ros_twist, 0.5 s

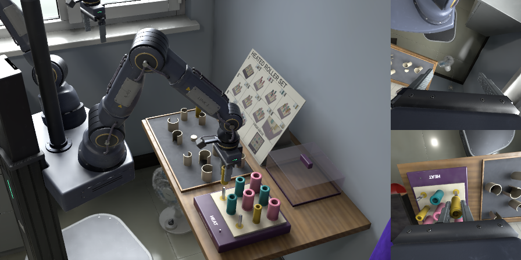R 317 -478 155, 0 0 -100, 31 95 0, 24. L 282 257 370, 0 0 -100, 0 100 0, 110. Base. Camera -458 -1268 1161, 51 62 -60, 78 -62 2

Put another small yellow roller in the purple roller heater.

right_twist: {linear: {x: 0.001, y: 0.000, z: -0.104}, angular: {x: 0.00, y: 0.00, z: 0.00}}
right_gripper: {position: 0.014}
left_twist: {linear: {x: 0.000, y: 0.000, z: 0.000}, angular: {x: 0.00, y: 0.00, z: 0.00}}
left_gripper: {position: 0.110}
cmd_vel: {linear: {x: 0.000, y: 0.000}, angular: {z: 0.000}}
